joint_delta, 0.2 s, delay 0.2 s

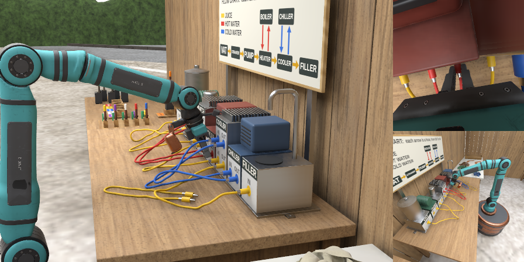R joints -6 0 110 -5 50 -167, 710 58 59, 34 -3 -94, -7 -100 0, 14. Base. Camera 180 -1419 536, 31 92 -24, 95 -32 -1

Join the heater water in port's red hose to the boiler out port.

R500500500500501501512 B500500500
